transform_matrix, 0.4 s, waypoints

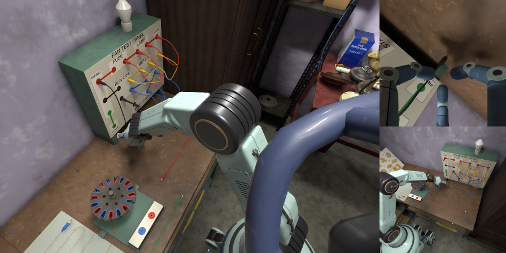R 564 -141 122, 47 -26 -84, -2 95 -30, 26, tips 0 -21 132, 19 10 133, -18 10 133. Base. Camera 141 236 852, 26 -58 -77, -88 -46 5
matrix: -0.880 -0.024 0.474 0.564 -0.164 0.953 -0.256 -0.141 -0.445 -0.303 -0.843 0.122; gripper: 0.026; thumb: 0.000 -0.021 0.132; index: 0.019 0.010 0.133; middle: -0.018 0.010 0.133
base: 0.000 0.000 0.000

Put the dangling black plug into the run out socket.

matrix: -0.878 -0.024 0.478 0.584 -0.166 0.952 -0.258 -0.150 -0.449 -0.305 -0.840 0.098; thumb: 0.000 -0.021 0.133; index: 0.019 0.010 0.132
